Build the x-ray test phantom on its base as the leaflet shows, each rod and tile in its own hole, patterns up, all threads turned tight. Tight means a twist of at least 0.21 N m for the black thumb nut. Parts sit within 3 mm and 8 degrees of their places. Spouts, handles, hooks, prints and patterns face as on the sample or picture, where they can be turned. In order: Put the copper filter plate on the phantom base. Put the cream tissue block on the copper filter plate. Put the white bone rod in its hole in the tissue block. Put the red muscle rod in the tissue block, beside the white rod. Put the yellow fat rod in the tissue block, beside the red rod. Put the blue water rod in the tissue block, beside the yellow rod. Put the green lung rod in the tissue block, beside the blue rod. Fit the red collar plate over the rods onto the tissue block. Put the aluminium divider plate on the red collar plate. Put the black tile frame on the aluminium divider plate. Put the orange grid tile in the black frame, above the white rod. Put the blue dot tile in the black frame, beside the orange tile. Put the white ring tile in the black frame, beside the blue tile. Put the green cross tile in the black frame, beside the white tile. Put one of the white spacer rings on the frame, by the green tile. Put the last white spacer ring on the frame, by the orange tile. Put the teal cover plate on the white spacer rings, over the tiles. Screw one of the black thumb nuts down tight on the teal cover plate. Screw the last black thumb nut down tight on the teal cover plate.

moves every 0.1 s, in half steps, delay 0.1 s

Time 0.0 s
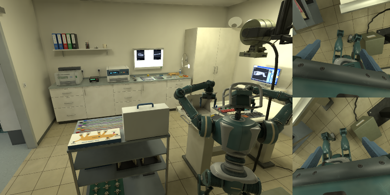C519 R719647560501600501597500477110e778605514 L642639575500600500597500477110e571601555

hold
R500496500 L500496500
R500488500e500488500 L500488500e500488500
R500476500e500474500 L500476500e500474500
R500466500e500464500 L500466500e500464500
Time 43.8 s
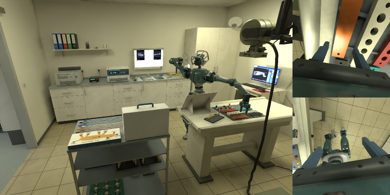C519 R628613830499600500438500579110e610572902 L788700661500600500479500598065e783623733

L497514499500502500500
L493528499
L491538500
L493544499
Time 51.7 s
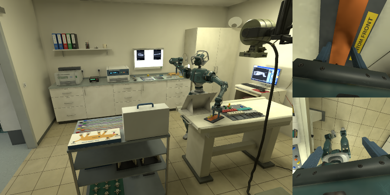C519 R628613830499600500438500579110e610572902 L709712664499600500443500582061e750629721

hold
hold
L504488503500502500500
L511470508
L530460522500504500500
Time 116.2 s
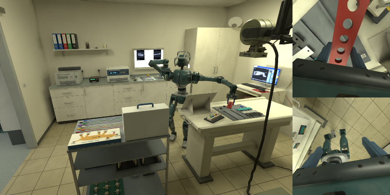C519 R570613779500600500412500548110e526572839 L759681684500600500418500558051e756622759

B465523454
B458528445
L502500499 B453531438
B449534433
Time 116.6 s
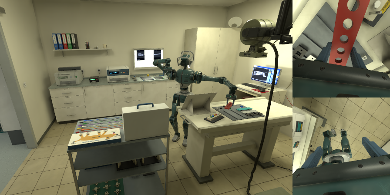C519 R582613801499600500421500562110e547572867 L753681676500600500429500570051e762622751

B447536430
B446538428
B447537429
B450535432
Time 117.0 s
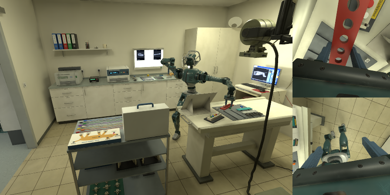C519 R603613827499600500437500578110e584572898 L743681667500600500446500584051e767622738

B454532437
B458528444
B464523453
L500500500498500501500 B472518464
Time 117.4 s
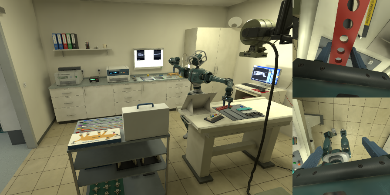C519 R624613843499600500451500587110e617572917 L733681662500600500461500592051e770622728

B481512475
B490506487
L496498500
hold
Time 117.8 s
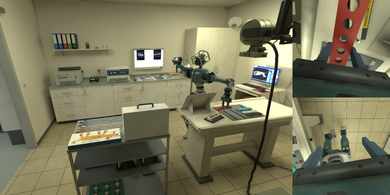C519 R630613847499600500456500590110e627572921 L730681661500600499466501594051e771622725

hold
hold
hold
L490504499500492500500
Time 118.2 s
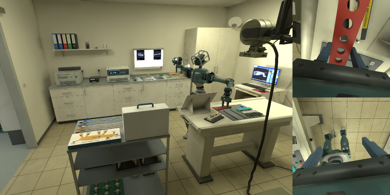C519 R629613847499600500455500590110e626572921 L730681661500600499466501594051e770622725

L479510496500484500500
L471514493500478500500
L466518492500472500500
L469516494500476500500
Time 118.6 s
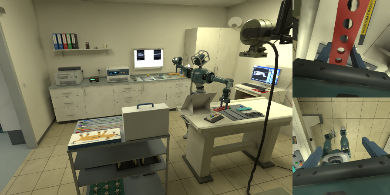C519 R629613847499600500456500590110e626572921 L724684659500600500451500587051e765621722

L477510496500482500500
L489504497
hold
hold
